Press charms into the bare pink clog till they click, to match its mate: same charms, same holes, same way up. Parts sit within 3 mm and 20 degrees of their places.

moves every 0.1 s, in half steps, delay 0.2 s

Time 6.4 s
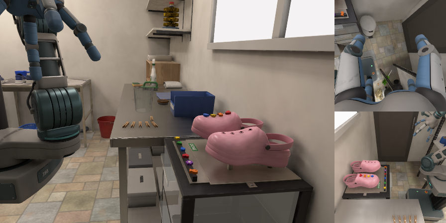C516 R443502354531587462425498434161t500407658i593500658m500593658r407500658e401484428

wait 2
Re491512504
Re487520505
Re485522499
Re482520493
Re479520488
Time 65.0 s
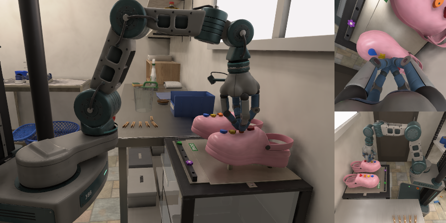C516 R557551410518598503598482505000t500492659i512500659m500508658r488500660e473481413

R502508500
R504514499
R504520499
R506526501
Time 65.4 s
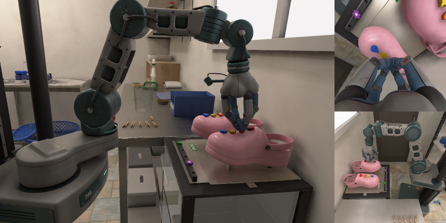C516 R557552410518598502597482517000t500492659i512500659m500508658r488500660e474481413

R506530501496502501500
R507534503492502502500
R507532503498502509500
R508532498507500513500
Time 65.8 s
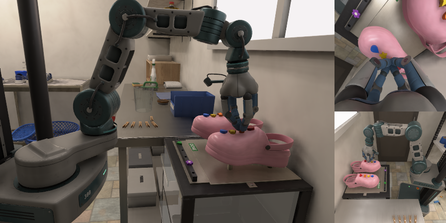C516 R557552410519598500597481517000t500492659i512500659m500508658r488500659e474481415

R507532496512498508500
R504532499514498497500
R502532502506502491500m500483490
R503532504498502488500
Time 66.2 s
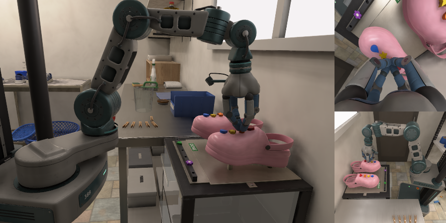C516 R557552410516599504597483517000t500492659i513500659m500508658r489500659e475481412

R505532503495502495500
R507532503498502500500
hold
hold
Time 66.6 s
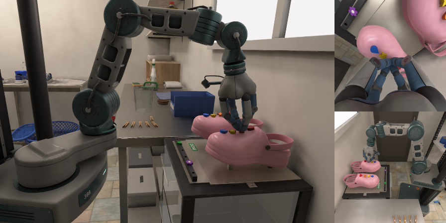C516 R557552410524597503596476517000t500492659i513500659m500508658r489500659e471480414

R504510501
R500486500t500513493i481500490m500484490r520500489
R493466506502508498500t500498499i496500496m500499497r505500496
R486448511502516489500t500470501i525500500m500529501r475500500
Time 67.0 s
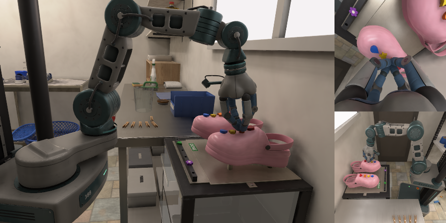C516 R557552410522598503596478517000t500492659i512500659m500508658r488500659e471480413

R479450525505530485500t500452500i543500499m500545500r455500498
R477454537510544481500t500461500i544500500m500547500r455500499
R473460547516550487500t500474497m500530498
R472468553521552492500
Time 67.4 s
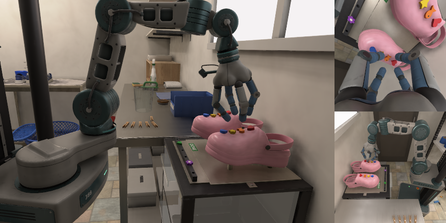C516 R553541415532595501595468496075t500451660i546500659m500545659r453500659e460477417

R473480557524552499500r496500499
R473484557521550502500
R474488552511544504500
R476492550501536504500
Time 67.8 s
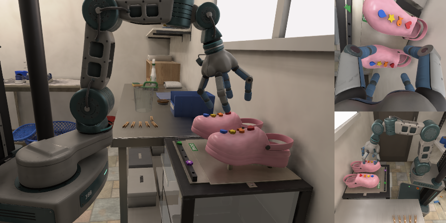C516 R547536427536593502584469456100t500440657i559500658m500559657r441500658e452476420

R480498541495522503500
R484500530494512501500
R491500516
hold
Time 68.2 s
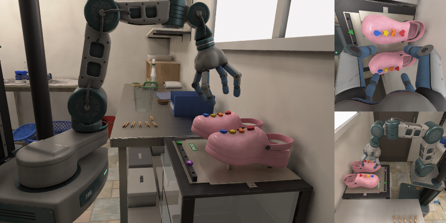C516 R543534435534594495575470441100t500440657i559500658m500559657r441500657e451477425

hold
hold
hold
hold
